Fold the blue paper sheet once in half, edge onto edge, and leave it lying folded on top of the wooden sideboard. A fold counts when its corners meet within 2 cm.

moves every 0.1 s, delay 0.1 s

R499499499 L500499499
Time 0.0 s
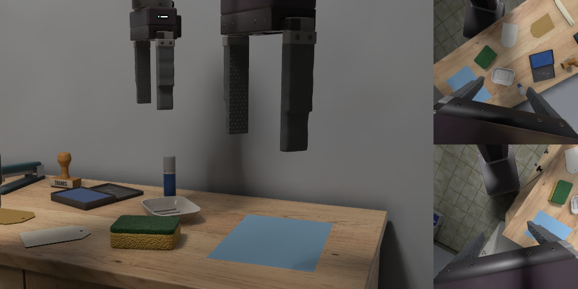C510 R514524380500600500460500592110e480420340 L477523465500600500460500592110e442419424

L506501495500502500500
L517504489500506500500
L530509483500511500500
L541514477500514500500
L547517474500516499500
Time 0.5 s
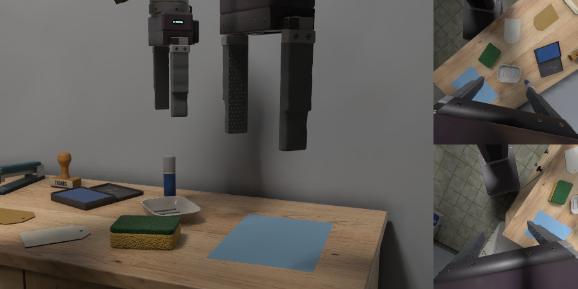C510 R514524380500600500460500592110e480420340 L488527458499600500474500596110e449423424

L548519473500517499500
L546522474500517499500
L544525475500517499500
L542529476500517499500
L540534478500517499500
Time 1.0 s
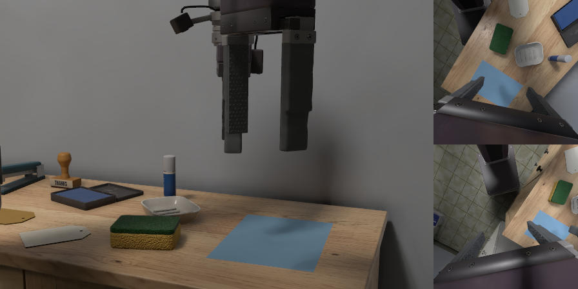C510 R514524380500600500460500592110e479420340 L511538447499600500501500600110e463433421

R500500499 L534539481500516498500
L526542485500515498500
L517539490500513499500
L509534495500511499500
L504524498500508499500
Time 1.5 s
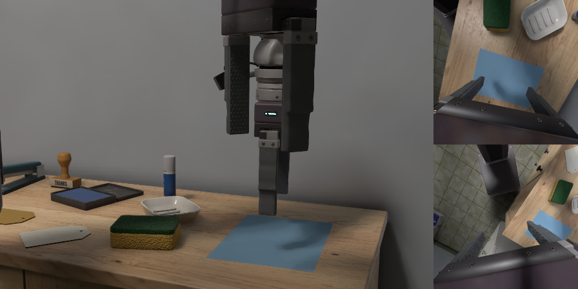C510 R515524380500600500460500592110e480420340 L525559439499600500528500596110e476453419

L501513499
R499499499 L499505499
hold
L499499500
hold
hold
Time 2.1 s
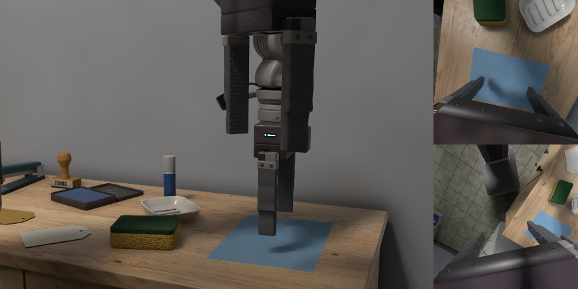C510 R515524380500600500460500592110e479420340 L526564439500600500533500595110e478458419

hold
hold
L499498499
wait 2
L499501499
L499509500
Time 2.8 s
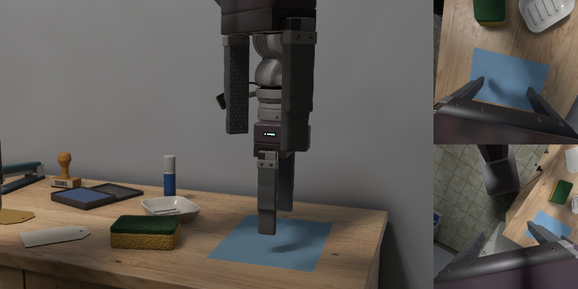C510 R515524380500600500460500592110e480420340 L525564439500600500533500595110e478458419

L499518501
L499518501
L500512500
L499506499
L499503499
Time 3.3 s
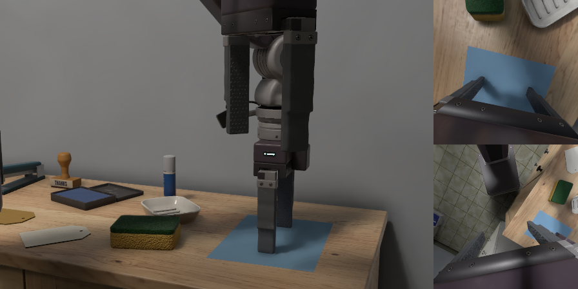C510 R514524380500600500460500592110e480420340 L526571439500600500533500595110e479463420

L499503499
L499503499500500500490
L499503499500500500490
L499503499500500500490
L499503499500500500490
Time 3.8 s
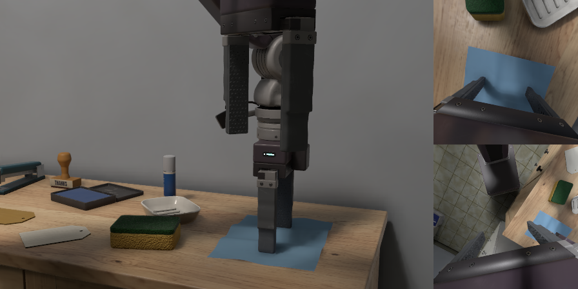C510 R514524380500600500460500592110e480420340 L526571439500600500533500595100e479463420

L499503499500500500490
hold
L499503499500500500490
L499503499500500500490
L499503499500500500490
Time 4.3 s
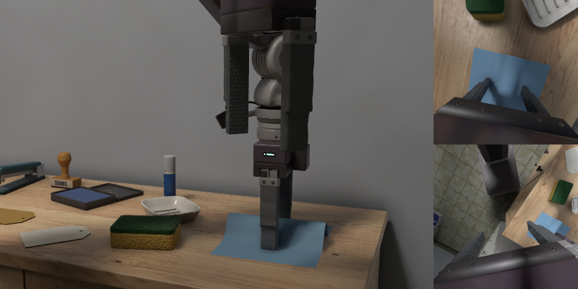C510 R514524380500600500460500592110e480420340 L526571439500600500533500595080e479463420

hold
L499503499500500500490
hold
L498503500500500500490
L498503500500500500490
L499503499500500500493
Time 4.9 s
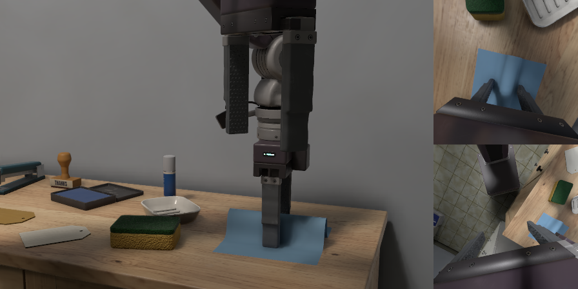C510 R514524380500600500460500592110e480420340 L526571439500600500533500594061e479463420

hold
hold
hold
L498502500500500500492
L498499500
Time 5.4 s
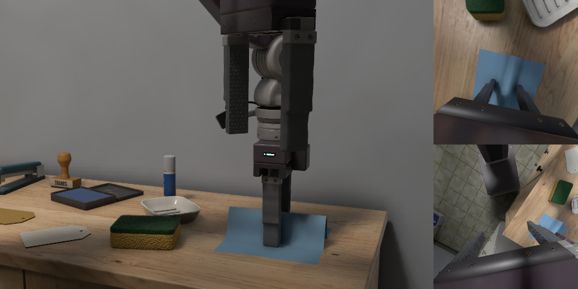C510 R514524380500600500460500592110e480420340 L526571439500600500533500594054e479463420

L498495500500500500490
L499490499
L499485499500500500490
L499482499500500500490
L499481499500500500490
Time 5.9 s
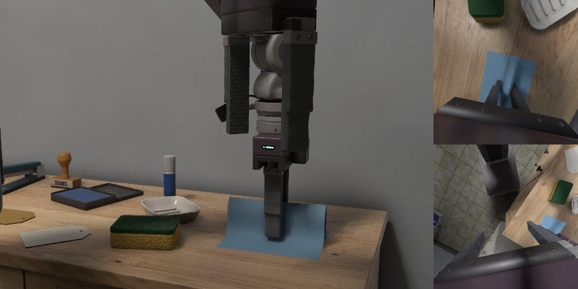C510 R514524380500600500460500592110e479420340 L525567439500600500533500594026e478459420

L499481499500500500490
L500481500500500500492
L500484500500500500492
L499487499500500501495
L499491499
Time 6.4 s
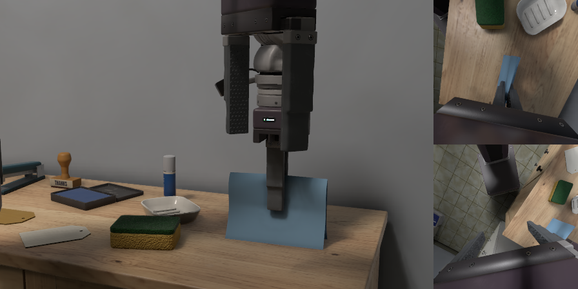C510 R515524380500600500460500592110e480420340 L525558439500600500533500594002e477453419

L499493499
hold
hold
hold
L500500504507502497500
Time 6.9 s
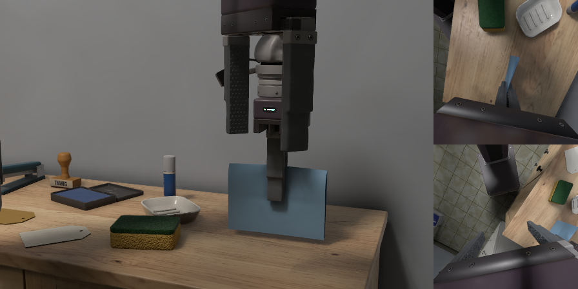C510 R515524380500600500460500592110e480420340 L525556439500600500533500594002e476452419

L501500509514504494500
L502500511517505493500
L503501512518506493500
L504502513518506493500
L504503512517506492500
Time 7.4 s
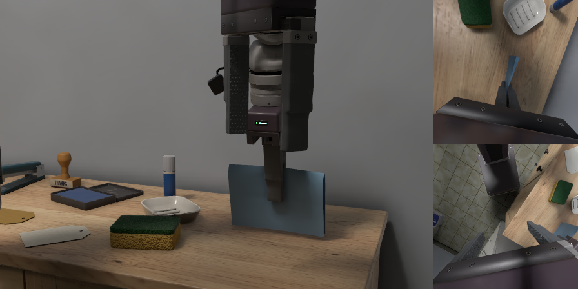C510 R514524380500600500460500592110e480420340 L526557445511596525539473588002e476446413

L503505509516505492500
L502506506515505493500
L500506502515505493500
L498507498515505492500
L497508492511504492500
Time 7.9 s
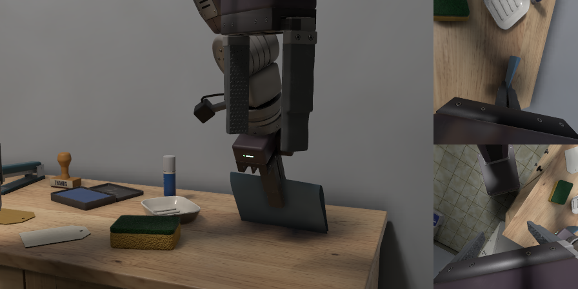C510 R515524380500600500460500592110e480420340 L527560448526584548542445573002e478449407

L495509487505503495528
L495507488
hold
L499500499
L499499500500500500518
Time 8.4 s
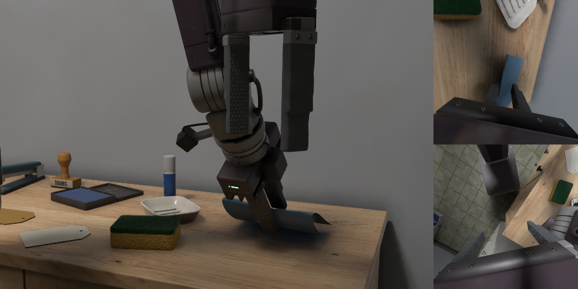C510 R515524380500600500460500592110e480420340 L525564444532579553541438567030e480451404

L496499496497500502500
L492499489492499505518
L490498487488499508500
L491496489486500509500
L494494493486500508522
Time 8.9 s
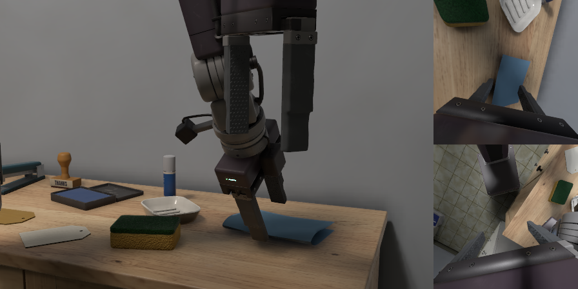C510 R515524380500600500460500592110e480420340 L523564440526585545544448573066e478448405

L499494497487500507500
L502494501488500507522
L501494502487500508500
L501494501485500509500
L501495499483501510500
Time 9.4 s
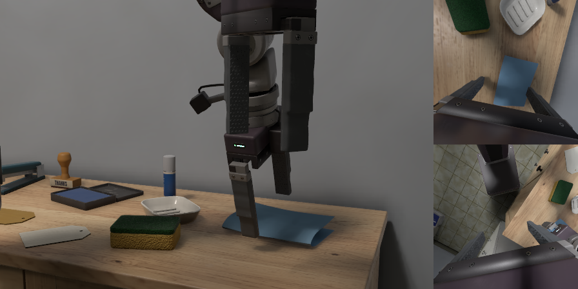C510 R515524380500600500460500592110e480420340 L522560440511597521549476584110e475446414

L500495497483501509500
L500496497487501506500
L500498498494500503500
hold
L499499499500500500500
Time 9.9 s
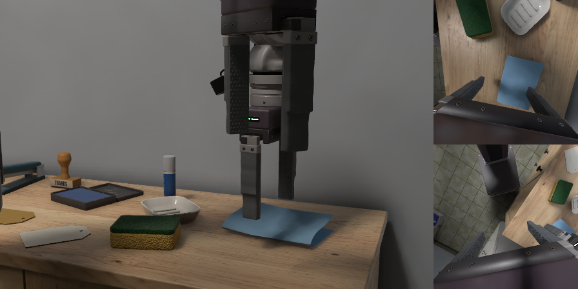C510 R515524380500600500460500592110e479420340 L523559440500600500551500586110e476452419

hold
hold
L499499499500489500500
L499499499500473500500
L499499499500459500500
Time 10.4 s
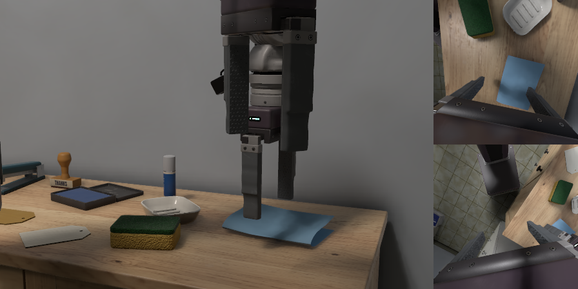C510 R515524380500600500460500592110e480420340 L523559439500600500542500591110e476452419

L499499500500450500500
L499499500500446500500
L499499499500445500500
L499499499500449500500
L499499499500455500500
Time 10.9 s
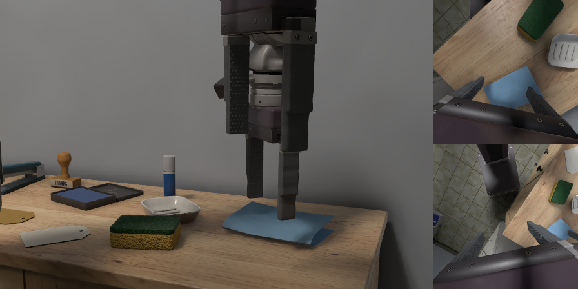C510 R515524380500600500460500592110e480420340 L523559440500600500452500588110e476452420

L498507497500464500500
L497518494500473500500
L497523494500484500500
L498521497
L499517499
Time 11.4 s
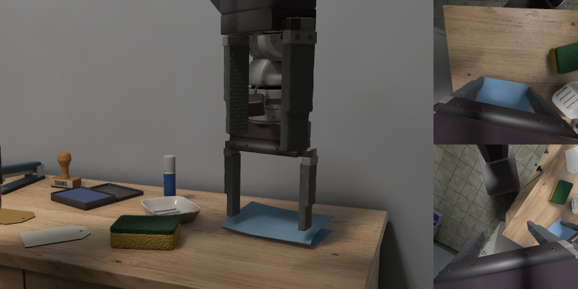C510 R515524380500600500460500592110e480420340 L522566438500600500415500553110e478457420

L499513499
L500508499
L500505499
hold
L499503499500500500500
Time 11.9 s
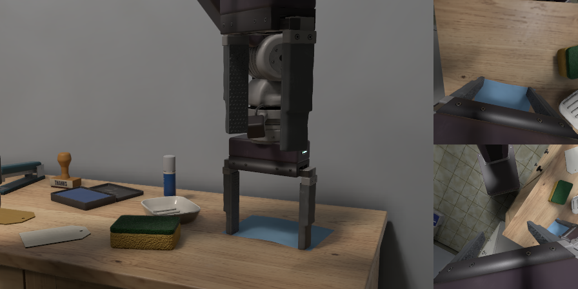C510 R514524380500600500460500592110e480420340 L522571438500600500415500553110e479460420

hold
hold
L499502499
L499495499
L498484499
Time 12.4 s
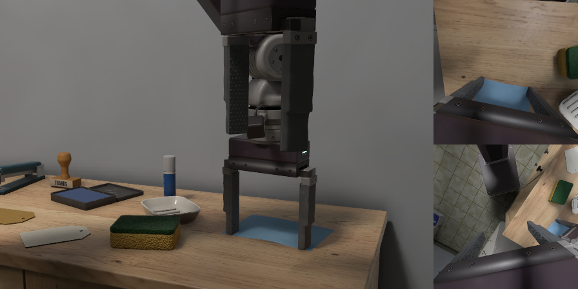C510 R514524380500600500460500592110e480420340 L522571438500600500415500553110e479460420

L494469497
L489458495
L484455493
L481458492
L480466492
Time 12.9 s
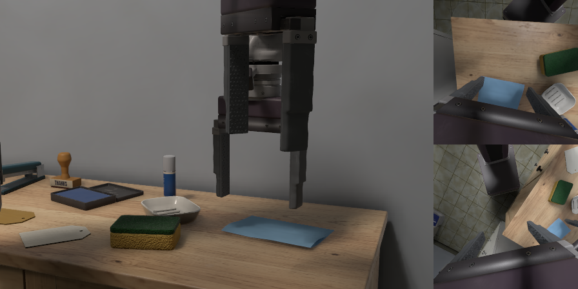C510 R514524380500600500460500592110e479420340 L516551435501600500415501553110e471441417

L483475493
L489487495
L496495498
L499499499
hold
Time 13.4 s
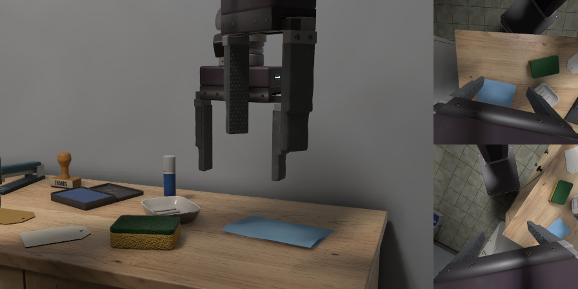C510 R515524380500600500460500592110e480420340 L512545434500600500415500553110e467434415

hold
hold
hold
hold
hold
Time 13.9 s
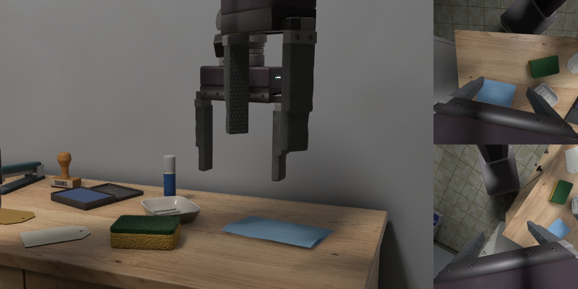C510 R514524380500600500460500592110e480420340 L511545433500600500415500553110e467434415

hold
hold
hold
hold
hold
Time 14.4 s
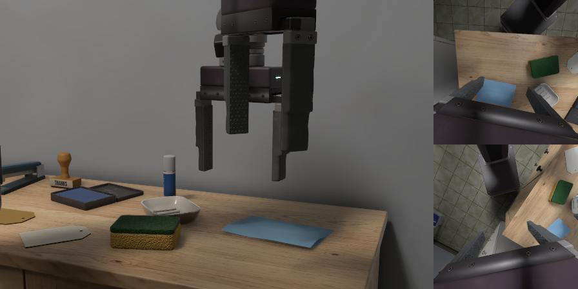C510 R515524380500600500460500592110e480420340 L511545434500600500415500553110e467434415

done
